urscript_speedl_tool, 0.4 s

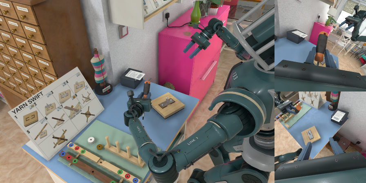R 255 638 1088, -69 70 -21, -31 -2 95, 60. L 1 725 843, 33 16 93, 94 -15 -31, 30. Base. Camera 909, -4 64 77, 100 6 0

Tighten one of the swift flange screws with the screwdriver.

speedl(in_tool([0.157, -0.140, 0.105, 0.43, -0.12, -0.44]), a=5) # right
rq_move(117) # right
speedl(in_tool([0.017, 0.131, 0.076, -0.66, 0.21, 0.27]), a=5) # left
rq_move(255) # left
set_base([0.000, 0.000, 0.000])
